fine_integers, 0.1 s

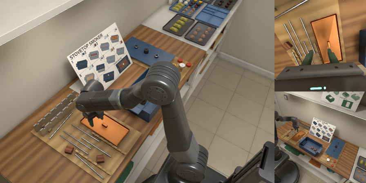R 538 35 109, 0 0 -100, -21 -98 0, 50. Base. Camera 95 477 1036, 31 -58 -75, -84 -54 7
53845,3506,10870,31205,-3256,13,4981,0,0,0

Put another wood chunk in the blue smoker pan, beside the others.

55109,8327,10702,31417,-799,-102,4981,13,8,-2
